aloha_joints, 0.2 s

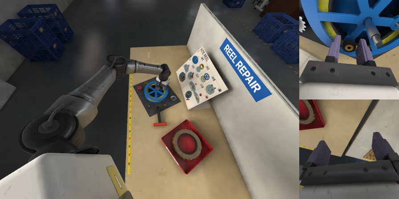R joints 104 72 -94 125 99 -95 53, 400 -340 361, 0 0 -100, 0 -100 0, 94. L joints 70 46 -95 68 84 -67 38, 592 393 69, 0 0 -100, -25 97 0, 37. Torso joints 409. Head 52 60. Camera 200 52 741, 30 39 -87, 79 -61 0
[1.229, 0.807, -1.655, 1.183, 1.472, -1.174, 0.663, 0.39, 1.816, 1.257, -1.642, 2.182, 1.725, -1.659, 0.929, 1.00, 0.409, 0.916, 1.054]

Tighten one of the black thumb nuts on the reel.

[1.226, 0.806, -1.652, 1.181, 1.469, -1.179, 1.199, 0.39, 1.815, 1.257, -1.643, 2.183, 1.724, -1.659, 0.929, 1.00, 0.410, 0.913, 1.053]
